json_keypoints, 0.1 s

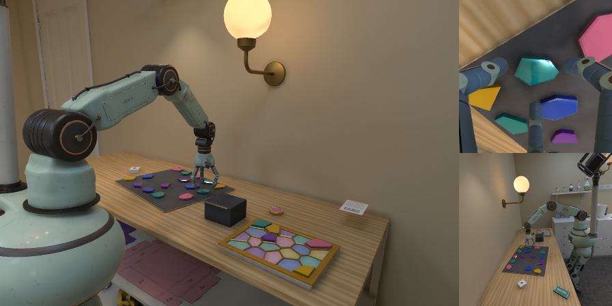R 620 90 52, 0 1 -100, -36 93 1, 71, tips 0 -44 146, 38 21 146, -37 21 147. Base. Camera -320 -722 493, 79 57 -23, 59 -81 2
{"arm": {"points": [620.2, 89.2, 171.7, 636.2, 47.5, 51.4, 603.6, 132.2, 52.0], "thumb": [0.0, -43.7, 146.1], "index": [37.6, 21.5, 146.2], "middle": [-37.5, 21.4, 146.7]}, "base": [0.0, 0.0, 0.000]}

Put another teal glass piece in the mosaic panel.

{"arm": {"points": [620.0, 89.0, 168.5, 635.8, 47.8, 48.2, 603.8, 131.6, 48.8], "thumb": [0.0, -41.2, 146.1], "index": [35.7, 20.6, 146.2], "middle": [-35.6, 20.5, 146.7]}, "base": [0.0, 0.2, 0.000]}
